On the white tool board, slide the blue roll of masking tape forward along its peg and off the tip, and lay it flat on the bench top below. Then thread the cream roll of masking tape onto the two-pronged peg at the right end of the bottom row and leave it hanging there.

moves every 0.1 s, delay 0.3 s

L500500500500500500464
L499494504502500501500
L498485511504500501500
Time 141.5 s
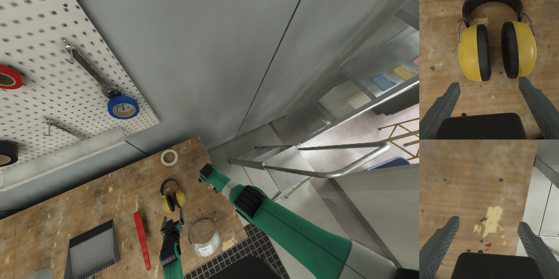C568 R502721275500600500590500544080e535617247 L454720228479588543590500544080e489631156

L495472522509499503500
L492460533513499504500
L491451542517498506500
L490448548518498506500
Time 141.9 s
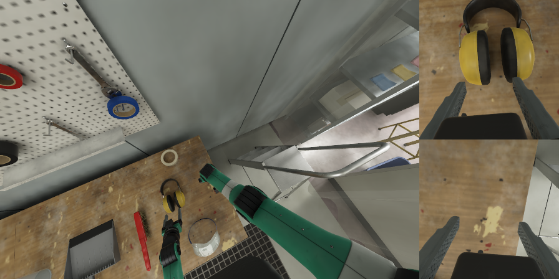C568 R502721275500600500590500544080e535617247 L453716231478585547590499544049e489631155

L489448552519498506500
L488449554519498506500
L488450555519499507500
L488451556519499507500
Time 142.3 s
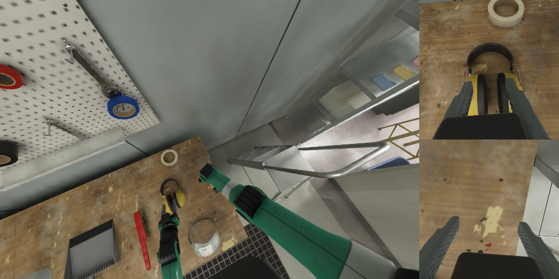C568 R502721275500600500590500544080e535617247 L450699246471573562589497546044e487631155

L488452556519498506500
L488452555520498506500
L488452555520498506500
L488451555519499507500
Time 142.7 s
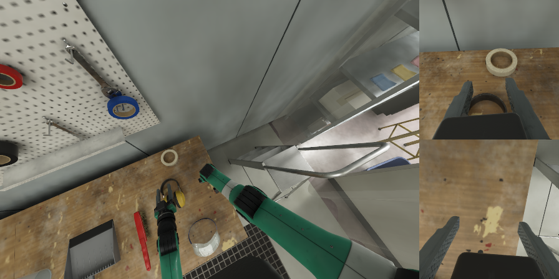C568 R502721275500600500590500544080e535617247 L445682265464555576588494546044e484632162

L488452554519499507500
L488452554519498507500
L488452553519498506500
L488452552518498506500
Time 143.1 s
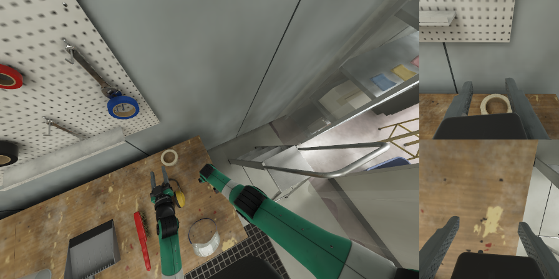C568 R502721275500600500590500544080e535617247 L441666284459533585588490546044e480633173

L488454551518498506500
L489455549518499506500
L490455549518499506500
L490454549518499506500
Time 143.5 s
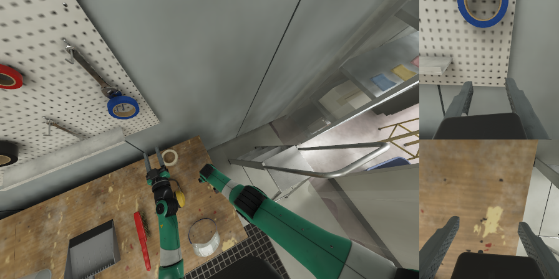C568 R502721275500600500590500544080e535617247 L436650302455511589588487546044e477631189

L491456547517499505500
L494462540514499504500
L496472528510500503500
L498485515506500502500
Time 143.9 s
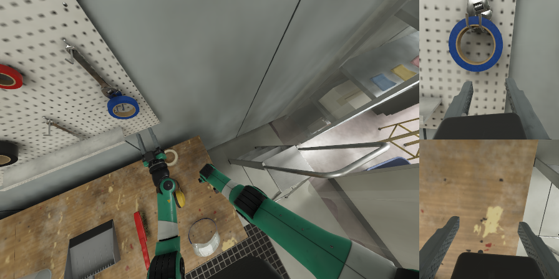C568 R502721275500600500590500544080e535617247 L432634319453489588588484545044e473624207

L499494506
hold
hold
hold
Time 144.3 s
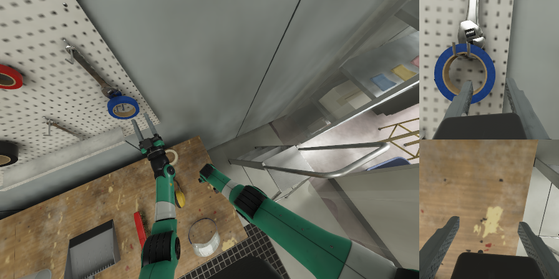C568 R502721275500600500590500544080e535617247 L431627326453479586588483544044e471618217

hold
L499501499 B500500499
L497500498 B500500497
L495500497500499500500 B500500496
L494500496 B500500495
L493500494500498500500 B500501493
L491500493500498500500 B500501491
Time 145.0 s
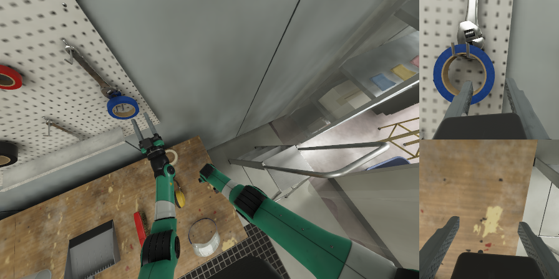C568 R502721275500600500590500543080e535617247 L431627326454480586588482543044e471618217

L489500492500497500500 B500501490
L488500491500497500500 B500500489
L487500489500497500500 B500500487
L486500488500497500500 B500501486
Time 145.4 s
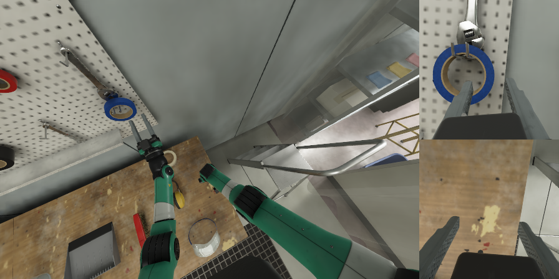C568 R502721275500600500590500543080e535617247 L429627325452480585588482545044e471619216

L485500487500496500500 B500501484
L483500486500496500500 B500501483
L482500485500495500500 B500501482
L481500484500495500500 B500501482
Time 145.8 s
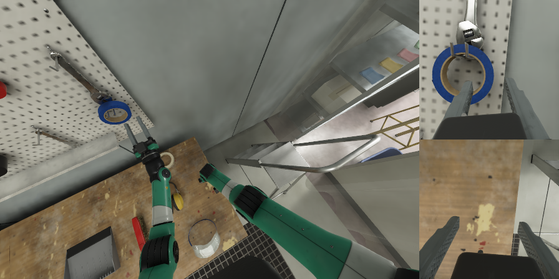C569 R498719272500600500591500541080e531614243 L421625319451480585587483547044e465619210

L480500482500495500500 B500501481
L480499481500495500500 B500501479
L479500480500495500500 B500501478
L479500479500494500500 B500501477
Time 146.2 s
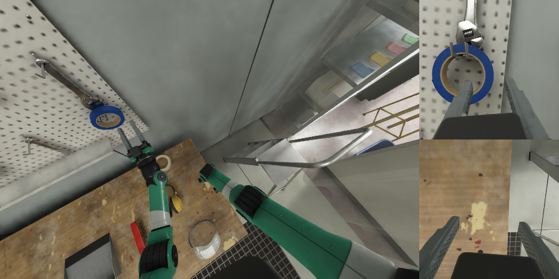C569 R495719269500600500591500541080e528615239 L412625311447480582584483551044e461621204

L478500478500494500500 B500501477
L479500477500494500500 B500501477
L478500476500494500500 B501501476
L479501475500494500500 B501501475
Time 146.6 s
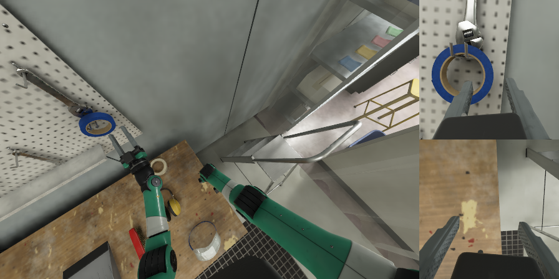C568 R501718275500600500592500540080e533613245 L411624311442480579582483555044e465621206

L478500474501493500500 B500501475
L479500473500493500500 B500501475
L479500473500493500500 B500502475
L479500473500494500500 B500502474
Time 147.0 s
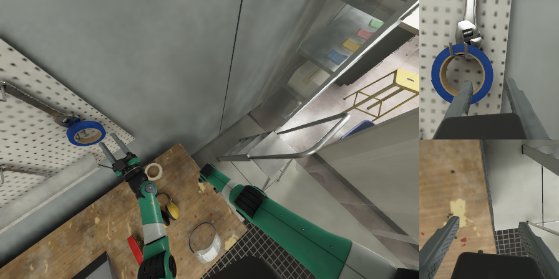C570 R496717274500600500592500540080e528613244 L398623302437480575578483560044e459623200

L480500472500494500500 B500501474
L481500472500493500500 B500501475
L482500472500493500500 B500501475
L482500472500493501500 B500501475
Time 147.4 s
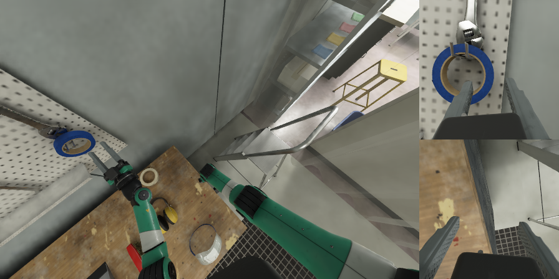C568 R502718273500600500591500541080e535614244 L396625291430480569572483567044e467626195

L483500472500494500500 B500501475
L483500472500494500500 B500501476
L484500472500494500500 B500502477
L485500473501494500500 B500502478
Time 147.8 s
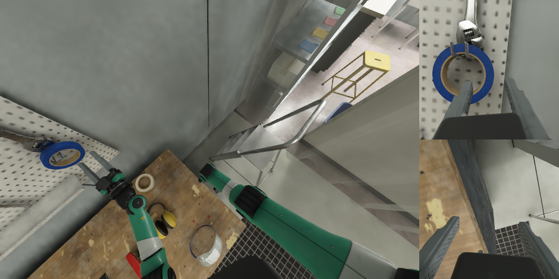C570 R501721271500600500591500540080e533616242 L389627281426480564567483572044e465629189

L486500473501494500500 B500501478
L488500475500495500500 B500501479
L488500475500495500500 B500501479
L489500476500495500500 B500501481
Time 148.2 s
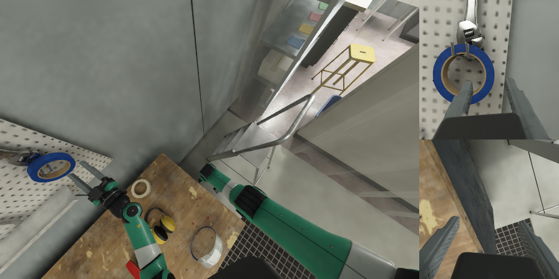C569 R500718273500600500591500541080e533613244 L382624271421480558561483577044e466627186

L490499478500495500500 B500500482
L491500479500495500500 B500500483
L491500480500496500500 B500501484
L492500482500496500500 B500501485
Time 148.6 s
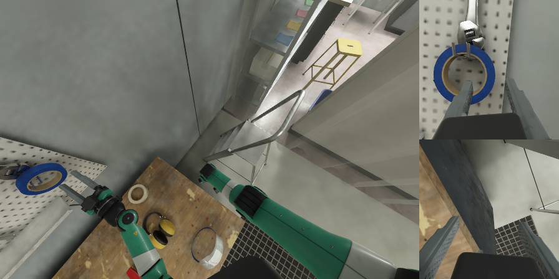C569 R501720273500600500591500542080e533616244 L379626262418480553556483581044e468630183

L492500483500496500500 B500501486
L494500485 B500500488
L494500486500497500500 B499500490
L495500488 B499500491
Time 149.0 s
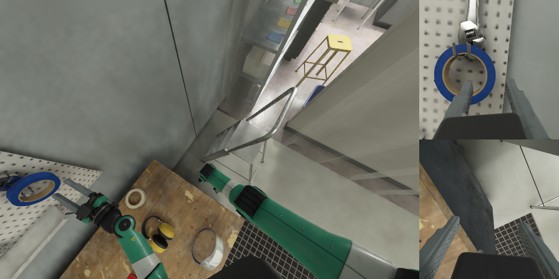C569 R500720272500600500591500542080e533616244 L376626255415480549552483584044e469631180

L496500490500498500500 B500500492
L497500492500498501500 B500500493
L498500493 B500500495
B500501497
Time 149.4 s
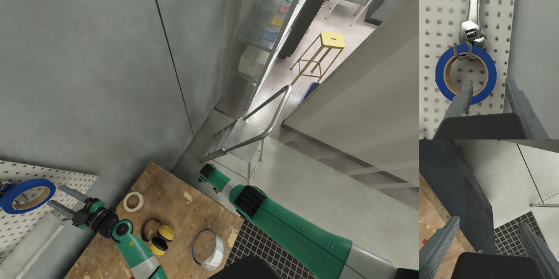C568 R505717269500600500591500542080e538613241 L378623248413480546549483585044e474628176

L499500497500499500500
hold
hold
hold
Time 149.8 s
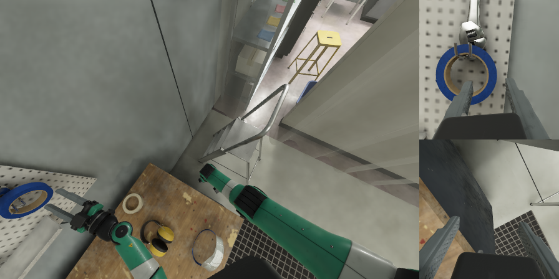C568 R504717270500600500591500542080e537613241 L377623245413479544548483586044e474628175

L494499504502500501500
L487498509505499502500
L478496515508499504500
L473495518509499504500
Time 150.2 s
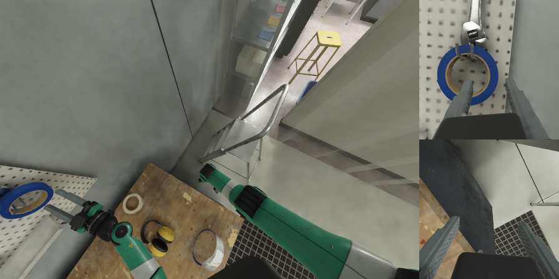C568 R505717269500600500591500542080e537613241 L377623244412479543547483587044e474628175

L474494517507499503500
L476493514504499502500
L480494511
L483494508
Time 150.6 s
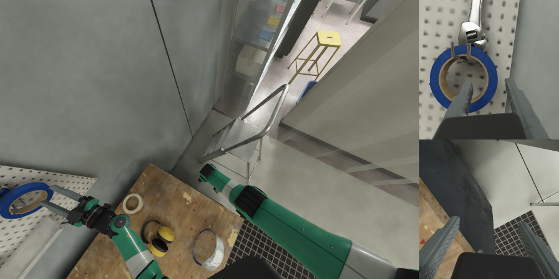C568 R505717269500600500591500542080e537613241 L370622249413472540547477585044e465625184

L488496505
hold
hold
L500501500500500500460
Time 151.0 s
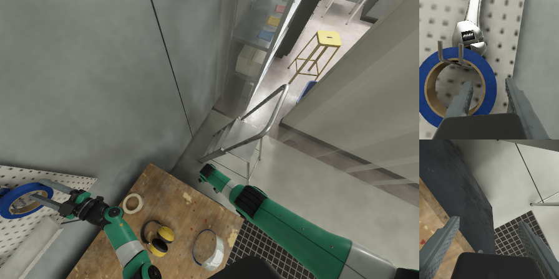C568 R505717270500600500591500542080e537613241 L363620253413470539546476585044e459622189

L500500500500500500460
L500500500500500500460
L500500500500500500460
L500500500500500500473
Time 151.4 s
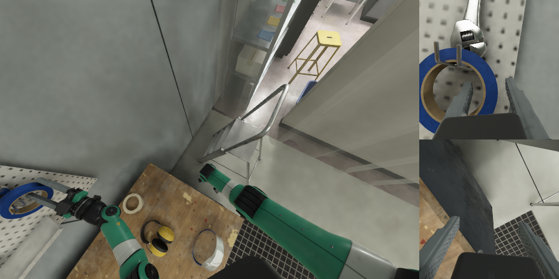C568 R505717269500600500591500542080e537613241 L362619253413470539546476585042e459622189

hold
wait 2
L505498497
L510494494
L513487493
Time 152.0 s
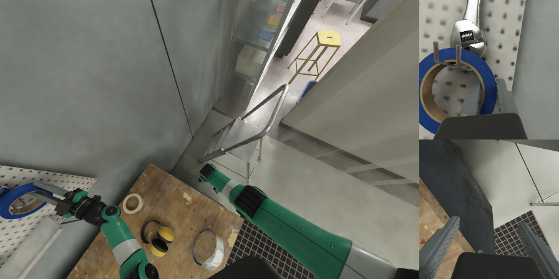C568 R505717269500600500591500542080e537613241 L362619253413470539547476585019e459622189

L513480493
L516477491
L522478488
L530484484
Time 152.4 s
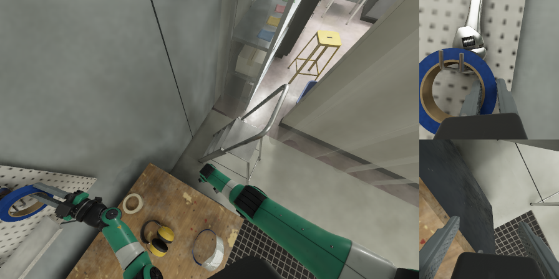C568 R505717269500600500591500542080e537613241 L365616251413470539546476585019e463624186

L536492480500500500500
L536504477499500498500
L532514475497500494500
L519528477494500489500
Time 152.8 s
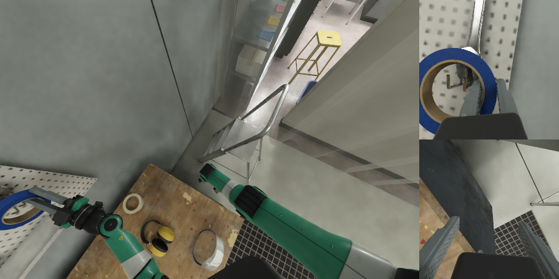C568 R505717269500600500591500542080e537613241 L375610246413471539546476585019e471627179

L507540478491500484500
L498548480489500481500
L496551480489500480500
L496552481488500480500
